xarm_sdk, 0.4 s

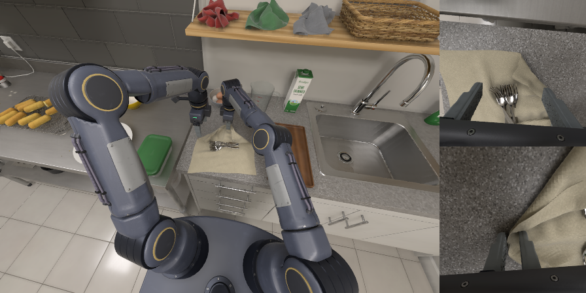R 632 85 19, 0 0 -100, -100 0 0, 17. L 510 190 118, 0 0 -100, 100 1 0, 82. Base. Head 11 54. Camera 46 16 636, 58 12 -81, 20 -98 0
right.set_servo_cartesian([632.0, 85.3, 18.7, 179.7, -0.1, -89.8])
right.set_gripper_position(132)
left.set_servo_cartesian([509.5, 190.4, 118.3, 179.9, 0.0, 90.4])
left.set_gripper_position(637)
base.move(0.0, 0.0, 0.0)
head.move(11.4, 53.7)

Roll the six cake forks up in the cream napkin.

right.set_servo_cartesian([633.7, 85.8, 46.0, 180.2, -0.1, -89.8])
right.set_gripper_position(155)
left.set_servo_cartesian([509.5, 190.2, 118.3, 179.9, 0.0, 90.4])
base.move(0.0, 0.2, 0.0)
